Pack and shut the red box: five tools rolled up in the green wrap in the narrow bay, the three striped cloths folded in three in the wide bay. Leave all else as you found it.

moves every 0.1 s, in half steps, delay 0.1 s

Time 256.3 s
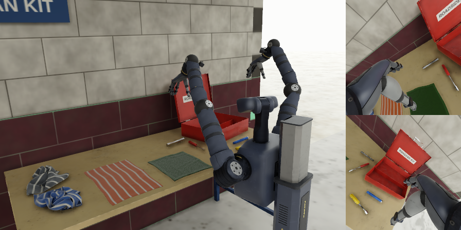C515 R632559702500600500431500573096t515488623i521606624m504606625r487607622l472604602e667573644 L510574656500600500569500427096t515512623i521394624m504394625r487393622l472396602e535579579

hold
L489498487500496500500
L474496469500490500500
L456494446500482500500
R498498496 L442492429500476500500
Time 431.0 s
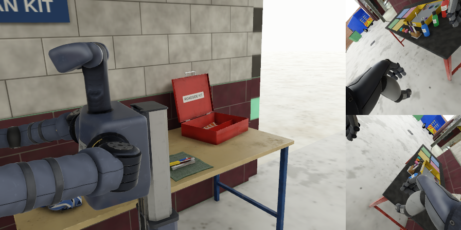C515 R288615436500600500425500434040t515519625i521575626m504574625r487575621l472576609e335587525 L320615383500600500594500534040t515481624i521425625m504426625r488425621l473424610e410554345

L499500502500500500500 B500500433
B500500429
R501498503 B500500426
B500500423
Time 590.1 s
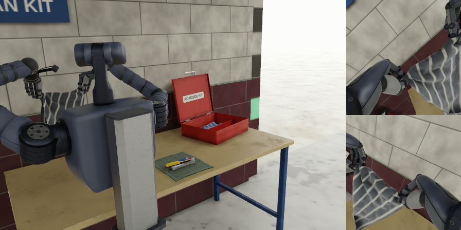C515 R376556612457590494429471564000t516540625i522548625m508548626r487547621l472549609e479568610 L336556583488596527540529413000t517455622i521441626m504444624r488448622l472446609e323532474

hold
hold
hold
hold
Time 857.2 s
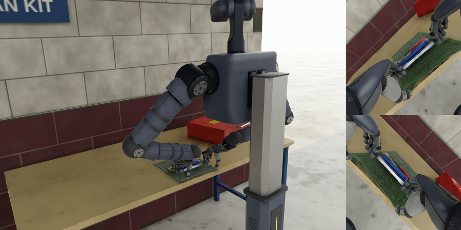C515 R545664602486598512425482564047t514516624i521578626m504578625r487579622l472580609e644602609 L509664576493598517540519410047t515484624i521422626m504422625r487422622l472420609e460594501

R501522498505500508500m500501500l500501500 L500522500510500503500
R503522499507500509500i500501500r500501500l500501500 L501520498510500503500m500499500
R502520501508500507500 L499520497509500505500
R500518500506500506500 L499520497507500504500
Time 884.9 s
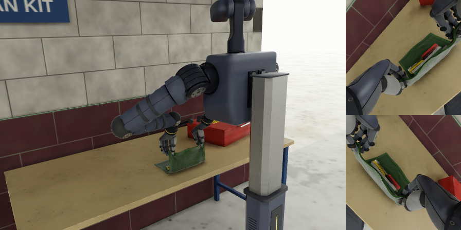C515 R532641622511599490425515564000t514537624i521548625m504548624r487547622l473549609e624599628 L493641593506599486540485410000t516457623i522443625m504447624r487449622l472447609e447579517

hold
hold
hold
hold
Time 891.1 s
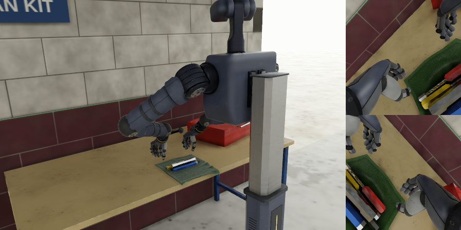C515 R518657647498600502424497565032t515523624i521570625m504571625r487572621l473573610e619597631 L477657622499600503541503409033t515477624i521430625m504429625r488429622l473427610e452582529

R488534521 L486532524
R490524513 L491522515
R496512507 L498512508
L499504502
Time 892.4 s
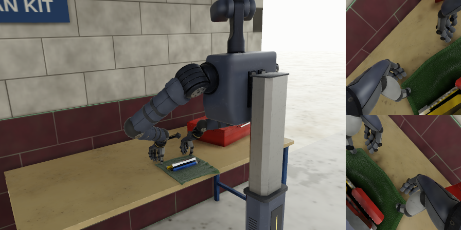C515 R515666651498600502424497565035t515522624i521571625m504572625r487573621l472575610e614600630 L474666627499600503541503409034t515478624i521429625m504428625r488428622l473426610e456585534

R499514502 L500514500
hold
hold
hold
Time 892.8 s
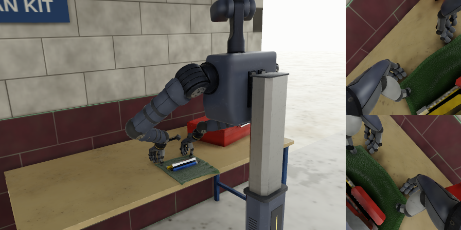C515 R515669651498600502424497565035t515522624i521571625m504572625r487573621l472575610e613600629 L474669627499600503541503409034t515478624i521429625m504428625r488428622l473426610e458587535

R500502500
L500502500t500501501
R500506500 L500506500
R500508500 L500510500
Rt501501501 L498512499
R500508500t501500501 L498512499t501501500
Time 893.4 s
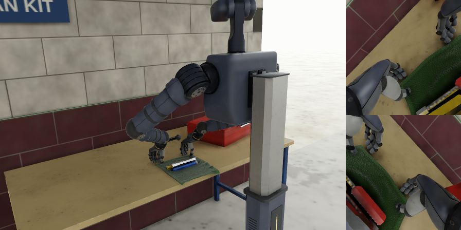C515 R515669651498600502424497565035t514522624i521571625m504572625r487573621l472575610e613600629 L474669627499600503541503409034t514478625i521429625m504428625r488428622l473426610e458587535

R499510502
L498512499499500502500t501502500
hold
R502510501t501501500r500497500l500497500 Lt501501500i500499500m500501500r500503500l500503500
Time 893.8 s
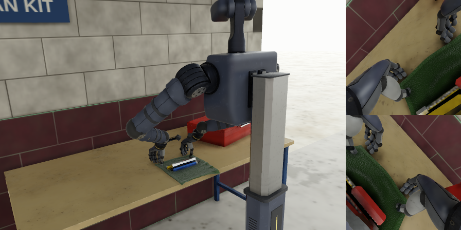C515 R515669651498600502424497565035t514522625i521571625m504572625r487573621l472575610e612600629 L474669627499600503541503409034t515478624i521429625m504428625r488428622l473426610e458587535

Rt501506499i500498500m500499500r500494500l500494500 L499512497t501495500i500502500m500502500r500506500l500506500
R503510499t501512497i499495499m500497499 Lt500498500m500504500r500503500l500502500
R503510499t502520495i499490498m500495499 L499512497t501496500m500502500r500503500l500503500
R503508499t503525492i499487497m500493498r500498500l500498500 L499512497t502487498i499506499m500504499r500503500l500503500
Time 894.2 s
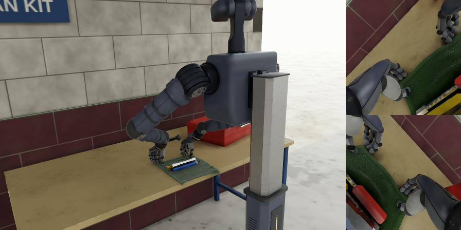C515 R515669651498600502424497565024t515530623i521568625m504570625r487567621l472569610e613601629 L474669627499600503541503409030t514476624i521430625m504431625r488432622l473430610e458587535

Rt503521492i500488496m500493498r500498500l500498500 L500512496t501497501i500504501m500503500r500501500l500502500
R500506500t502514495i500491498m500493499r500496500l500496500 Lt501497500i500502500m500502500r500503500l500504500
R501506498t501511496r500496500l500496500 L500512496t502487496i500508498m500506499r500505500l500505500
R503508499t501512495i500490497m500496499r500496500l500496500 L499512495t503476491i499514495m500510497r500506500l500505500
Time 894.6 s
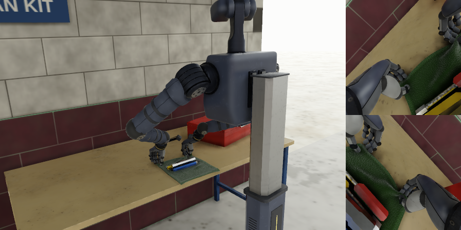C515 R516670651498600502424497565002t517544619i521561623m504562623r487564621l472566610e613601628 L475669627499600503541503409019t515469623i521435625m504434625r488435622l472434610e458587535

R503510499t501512495i500489497m500495499r500496500l500496500 L498510496t503476491i499514496
R504510498 L498508499i500510497m501506498r500503500l500503500
Rt501514494i499488496 L499510497t502484493i500511496m501505498r500502500l500503500
R505512496t501515494i499487496m501495499r500498500l500498500 Lt502483492i500512496m500506498r500503500l500503500
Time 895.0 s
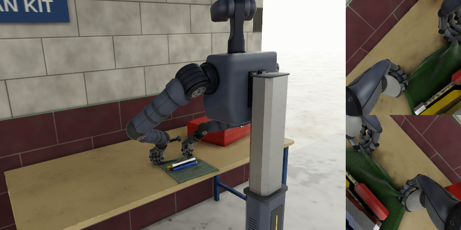C515 R516670650497600503424496565001t517545620i521561624m504561624r487559621l472561610e614601628 L475670626499600503541503409001t516457620i521441624m504441624r488441622l472439610e458588534

Rt501516492i500486495m501494498 L500512496l500502500
R507512497t501517492i500485495 Lt502483492i499513496m500507498r500502500l500502500
R508512495i500484495m500493498r500499500l501499500 L501512494r500502500
R508514495t501517492 L502512492t502482492i499514496m501507498l500502500
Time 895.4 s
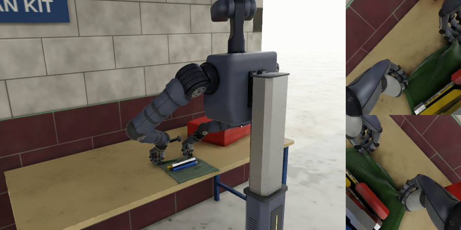C515 R516670650497600503424496565001t517545620i521562625m504560624r487558621l472560610e614601628 L475670626498600504541504409000t516457620i521441624m504442624r488444622l472442610e458588534

Rr500499500l500499500 L501514491i499514495
R507512497t501518491i499483494m500493497r500498500l500498500 Lt502481491i499515494m501508497r500501500l500502500
Lt502480491i499516494m500508497r500502500
hold
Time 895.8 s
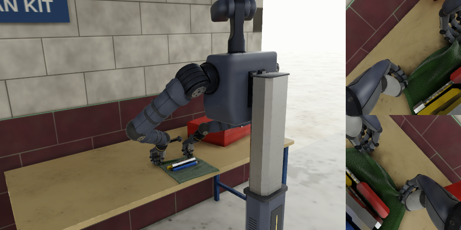C515 R517669650496600503424496565000t518545621i521561625m504559625r487556621l472558610e615601628 L475670625499600504541504409000t516457621i520441625m504443624r488445622l472444610e458588533

Rm501493497
Rt501519491 Lm501509497r500501500l500501500
Li500517494
hold
Ri499482494r500499500 L499514495t502479490l500501500
R504506498m500492497l500499500 L501508494m500509496r500501500
R505498496 L502498492i499517493
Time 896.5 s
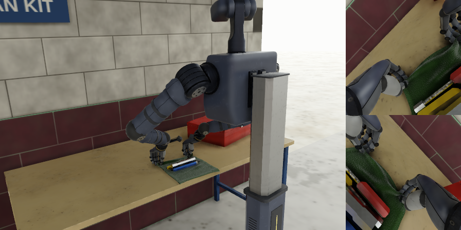C515 R517669650497600503424496565000t518545621i522561625m504559625r487555621l473557610e615601628 L475670625498600504541504409000t517457622i521441625m504443625r488447622l472445610e458588533

R503492495t500520490 L502490492m500510496l500501500
R502486497500498500500i498482493m501493497r500499500l500499500 L500484496t502478489
R502480497m501493497 L502480497i498518493r500501500
R501480494 L503480495502500501500
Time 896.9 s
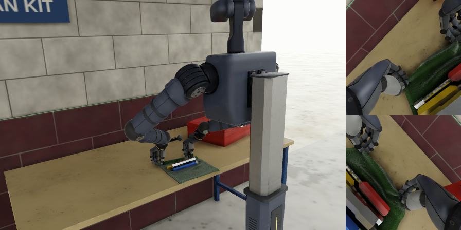C515 R517668649497600502424497565000t518545621i522560626m504558624r487554621l472556610e616601628 L476668624499600503541503409000t517456622i522441625m503444625r488448622l472447610e457587532

R504480493502500501500 L504480493503500502500
R508480491503500502500 L509480489503500502500t502477489l500501500
R510480487504500505500t500521489 L511478486505500503500m502509496
R510482487504500505500 L511478486506500501500
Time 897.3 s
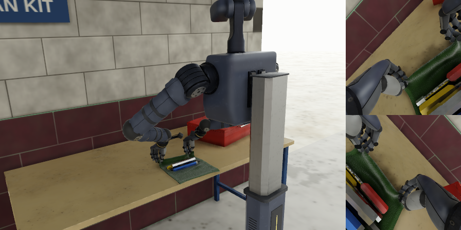C515 R518663647496600504424495565000t519545621i522560626m504558625r487553621l472555610e618600628 L477663623497600505541505409000t516457622i521441625m503444625r488449622l472447610e455586529

R510480487504500505500 L511478486506500501500r500501500
R510482487504500505500 L511480486505500503500i499519493
R511486486506500506500 L513484482507500504500e496500484
R513488482507500509500 L517488480510500503500m500510496
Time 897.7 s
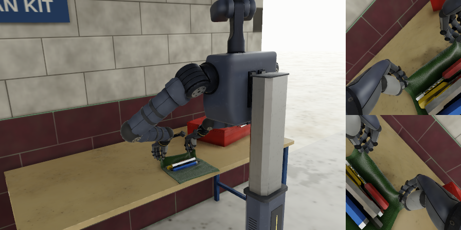C515 R520659645492599507424490565000t519545621i522560626m504558625r487553621l472555610e623600627 L479658619496599509541510409000t517456622i521441626m504444625r488450622l472448610e454586525

R515490479507500509500 L516490477511500504500t502476488l500501500
R517490480507500509500 L517490475510500506500
R516492481507500509500 L518490478510500506500i500519492m501510495r500501500
R513492482507500509500t500521490 L517492480510500503500
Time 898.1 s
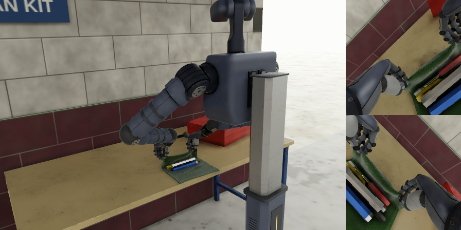C515 R523656641486598512425482564000t519545621i523561626m504558625r487553621l472555610e628601623 L482656615492598517540519410000t516457622i520442626m503445626r488450622l472448610e454588519

R509496489 L510496487
R502498497e503496502 L502498497502500501500
R499500502i497481493m500492497r500499500l500499500e499496506
Rt500521489e501498503
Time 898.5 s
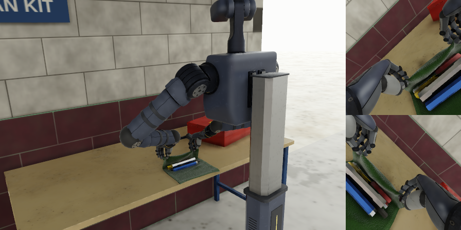C515 R525655638483597515426477563000t519546622i523561626m504558625r487553621l472555610e632601621 L484654612490597521540523411000t518457622i524443626m504445626r488451622l472449610e455589516

Ri498480493
R501500498502500501500
Rt502522489r500499500l500499500
R502500497502500501500i500480492m501492497 L503502495502500501500
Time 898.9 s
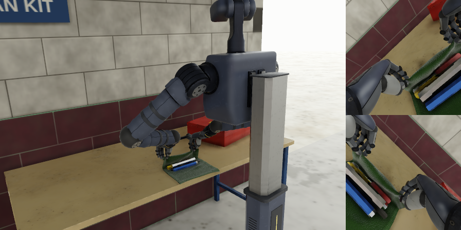C515 R525655639482597515426477563000t517545622i520561626m503557625r487553621l472555610e632601621 L484654612490597521540523411000t518457622i524443626m504445626r488451622l472449610e455589516

R508502491504500505500 L509504489507500504500
R514504485507500509500i500479492 L513506482510500503500
R516504481508500510500t501523488m501492496r500499500 L514504480511500504500
R514504480508500510500l500499500 L514504480510500506500e506508482
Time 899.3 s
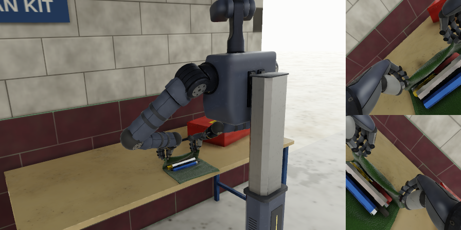C515 R526656637479596518427472562000t518545622i522560626m503556625r487552621l472554610e634602618 L486655610489596525539528412000t518456622i524442626m504445626r488451622l472449610e456591513

R513504482507500509500 L513506482510500506500
R512504484507500509500 L512506484510500503500
R511504486506500506500 L512506484508500502500m501510495
R511506486506500506500 L511504486508500502500
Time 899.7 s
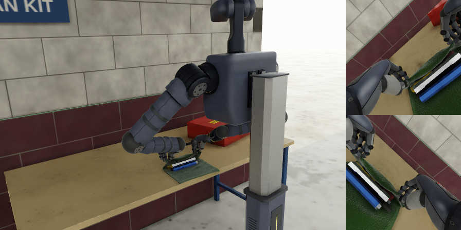C515 R529657633473593523429464561000t519545622i524560626m504555625r487551621l472553610e639603613 L488656607485593533538536415000t518456622i524442626m504445626r488451622l472449610e458593509

R510506487506500506500 L511504486507500504500
R510506487506500506500 L511506486507500504500
R510506487505500508500t500523488 L511506486508500502500
R511506486503500507500 L510506487508500502500
